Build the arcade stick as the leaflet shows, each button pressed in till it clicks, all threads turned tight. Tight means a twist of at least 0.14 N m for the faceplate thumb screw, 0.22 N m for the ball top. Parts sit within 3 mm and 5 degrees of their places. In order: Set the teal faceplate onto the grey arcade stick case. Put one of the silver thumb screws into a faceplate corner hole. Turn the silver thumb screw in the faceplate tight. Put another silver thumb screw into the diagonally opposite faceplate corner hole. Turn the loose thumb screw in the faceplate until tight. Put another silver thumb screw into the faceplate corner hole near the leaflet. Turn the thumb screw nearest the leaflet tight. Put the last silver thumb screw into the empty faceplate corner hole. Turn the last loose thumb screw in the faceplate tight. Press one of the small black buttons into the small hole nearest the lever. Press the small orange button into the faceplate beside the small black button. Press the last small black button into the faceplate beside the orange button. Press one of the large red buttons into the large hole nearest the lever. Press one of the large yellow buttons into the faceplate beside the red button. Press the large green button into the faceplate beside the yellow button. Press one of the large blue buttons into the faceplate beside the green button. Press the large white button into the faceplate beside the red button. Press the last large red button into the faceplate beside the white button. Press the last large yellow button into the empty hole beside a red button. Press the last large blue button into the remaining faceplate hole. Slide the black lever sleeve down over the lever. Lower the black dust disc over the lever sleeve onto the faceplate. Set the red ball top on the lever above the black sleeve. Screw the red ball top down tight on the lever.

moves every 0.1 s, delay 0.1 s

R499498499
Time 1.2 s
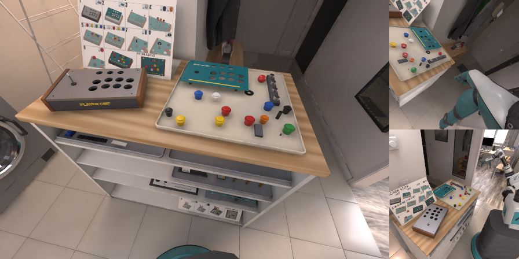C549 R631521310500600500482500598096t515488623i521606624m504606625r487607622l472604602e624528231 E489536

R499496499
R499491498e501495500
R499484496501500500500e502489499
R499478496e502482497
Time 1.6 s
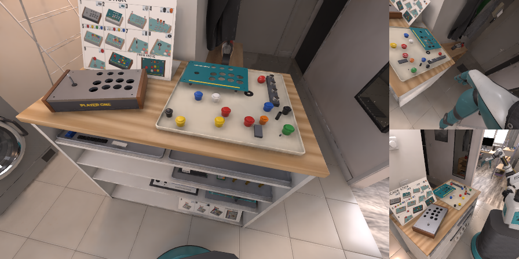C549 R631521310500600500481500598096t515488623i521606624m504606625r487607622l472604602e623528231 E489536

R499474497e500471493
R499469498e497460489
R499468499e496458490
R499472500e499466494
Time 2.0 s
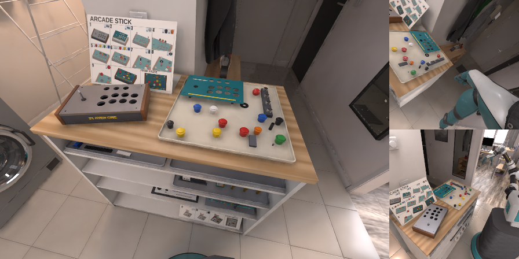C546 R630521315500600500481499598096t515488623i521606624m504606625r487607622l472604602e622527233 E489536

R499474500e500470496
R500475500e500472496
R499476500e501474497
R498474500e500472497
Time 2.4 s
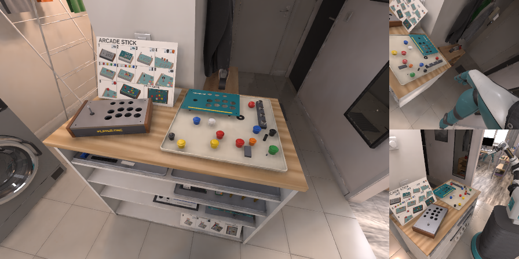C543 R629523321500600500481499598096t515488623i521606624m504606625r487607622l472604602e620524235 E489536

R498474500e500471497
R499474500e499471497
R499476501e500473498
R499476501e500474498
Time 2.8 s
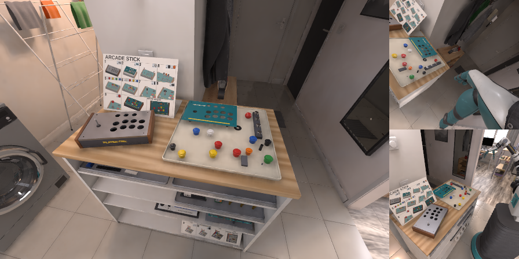C541 R628524325500600501481499598096t515488623i521606624m504606625r487607622l472604602e619523238 E489536

R498476501e500473498
R498476501e499473498
R498477501e499474499
R498477501e500475499
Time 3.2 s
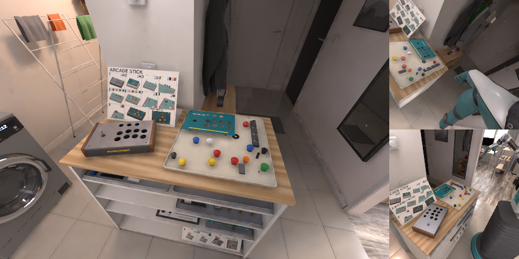C539 R627526329500600501481499598096t515488623i521606624m504606625r487607622l472604602e617521240 E489536

R498479501e501478500
R499481501e502481501
R499485501e505488502
R498490501e505495503
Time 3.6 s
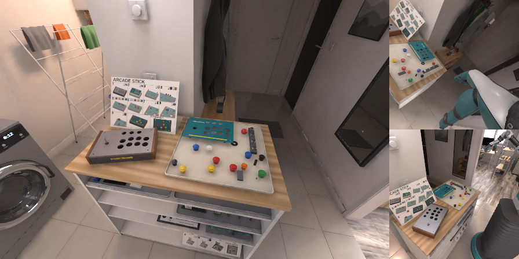C538 R627527332500600501481499598096t515488623i521606624m504606625r487607622l472604602e617520242 E489536

R498496501e504499504
Re502501502
R498499500499500500500
hold
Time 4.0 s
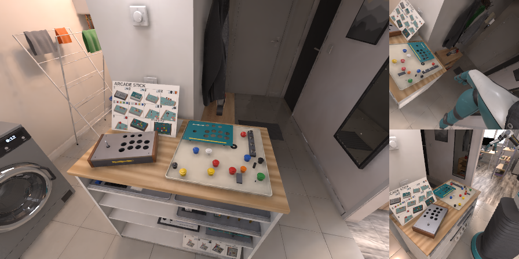C538 R626529333500600500481499598096t515488623i521606624m504606625r487607622l472604602e618522243 E489536

hold
hold
R500499501
R504501503501502500500
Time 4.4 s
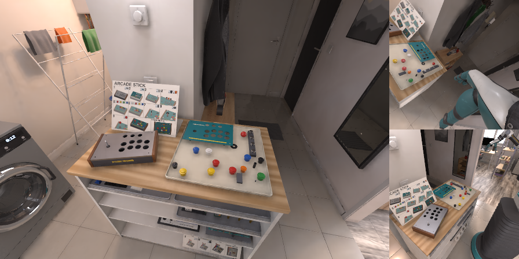C538 R626528333500600500481500598096t515488623i521606624m504606625r487607622l472604602e617521243 E489536

R508504507502504500500
R514508510503506501500
R519512514503507502500
R524516517503509502500
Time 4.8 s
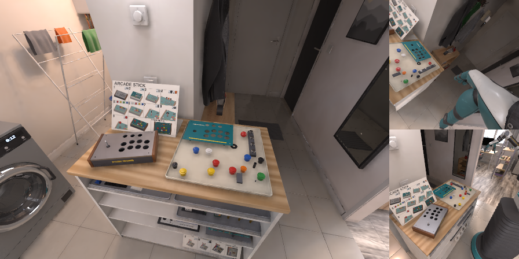C538 R631531336499600503487497599096t515488623i521606624m504606625r487607622l472604602e619524245 E489536

R528522520503511502500
R531527523504513503500
R533533525504515503500
R534540527504516503500
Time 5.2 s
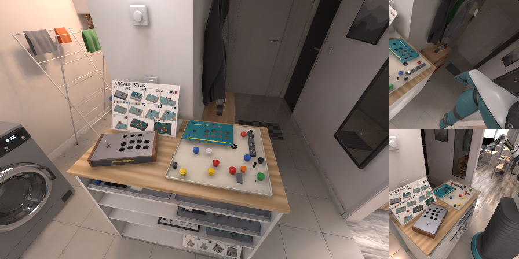C538 R642541345495600508503492600096t515488623i521606624m504606625r487607622l472604602e621533251 E489536

R533546527503517503500e502545529
R531552528502517503500e498545529
R527557527501517502500e494543530
R522562527500517502500
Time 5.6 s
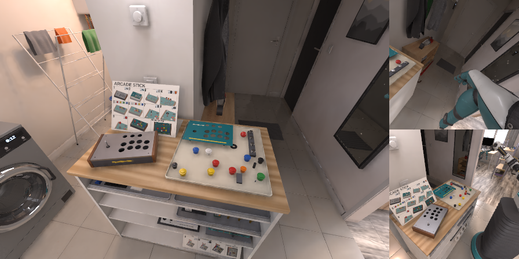C538 R656560356492599513526490596096t515488623i521606624m504606625r487607622l472604602e622550261 E489536

R516566525498517501500
R509567524497516501500
R502568523497515500500
R497566521496513499500
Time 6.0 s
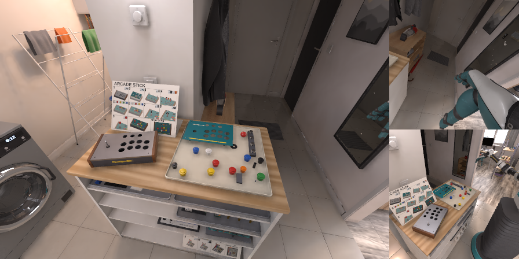C538 R662586366492599512546493588096t515488623i521606624m504606625r487607622l472604602e617568272 E489536

R492563519496511498500
R486559518496509498500
R482554515496508497500
R480548513496507497500
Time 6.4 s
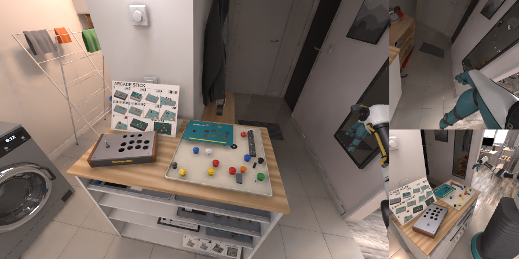C538 R659611374495600507559497581096t515488623i521606624m504606625r487607622l472604602e609582282 E489536

R479541511496505497500
R480534510496503498500
R482527508497502498500
R485521505498502498500
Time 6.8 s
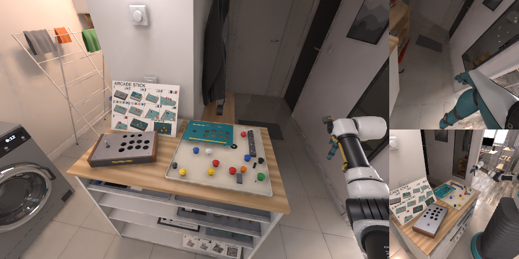C538 R652628378498600502564500577096t515488623i521606624m504606625r487607622l472604602e599592288 E489536

R489513502499501498500
R493506500499501499500
R496501499
hold
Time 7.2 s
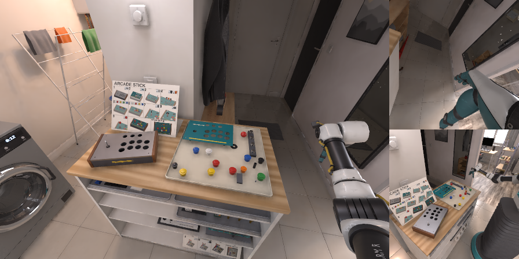C538 R649633380500600500565500576096t515488623i521606624m504606625r487607622l472604602e595595290 E489536

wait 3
R499496498
R498495497
R498495497
hold
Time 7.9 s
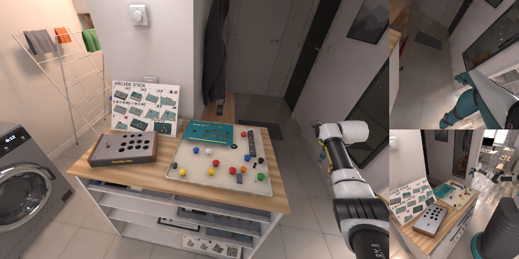C538 R648633380500600500565500576096t515488623i521606624m504606625r487607622l472604602e595595290 E489536

hold
hold
B501501503
B505504512
B512510527
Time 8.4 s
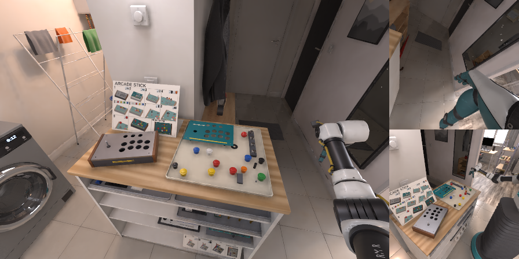C538 R648632380500600500565500576096t515488623i521606624m504606625r487607622l472604602e595595290 E489536

B518516542
B523521555
B527525564
B530527571
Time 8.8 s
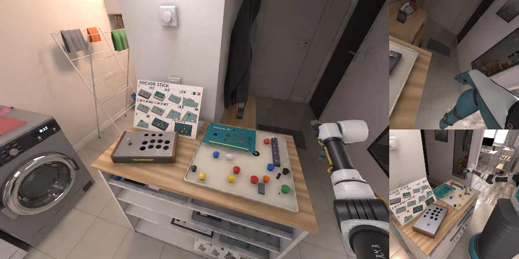C538 R647632380500600500565500576096t515488623i521606624m504606625r487607622l472604602e597596286 E489536

B531529575
B530528574
B529527570
B526524563
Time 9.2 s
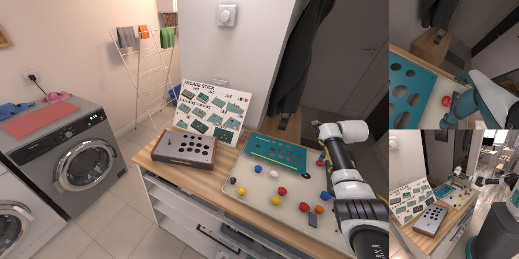C538 R648632379500600500565500576096t515488623i521606624m504606625r487607622l472604602e598595285 E489536

B522520553
B517515540
B511509525
hold
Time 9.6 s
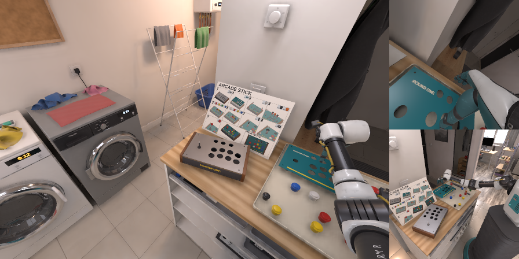C538 R649632379500600499565500576096t515488623i521606624m504606625r487607622l472604602e598595287 E489536

hold
hold
hold
hold
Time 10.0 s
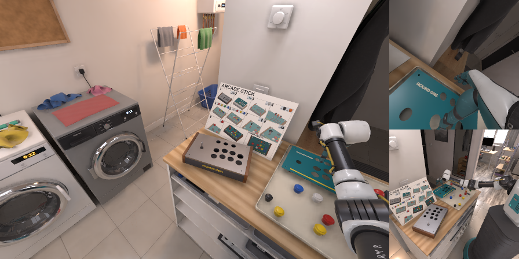C538 R649632379500600500565500576096t515488623i521606624m504606625r487607622l472604602e595595290 E489536

hold
hold
hold
hold
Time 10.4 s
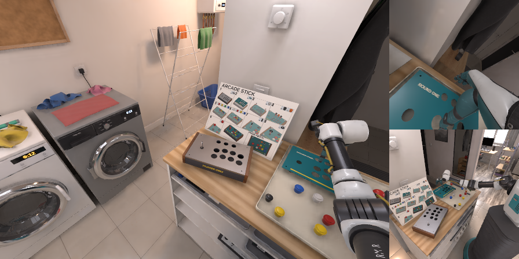C538 R648632380500600500565500576096t515488623i521606624m504606625r487607622l472604602e595595289 E489536

hold
hold
E497501
E479505
E449511
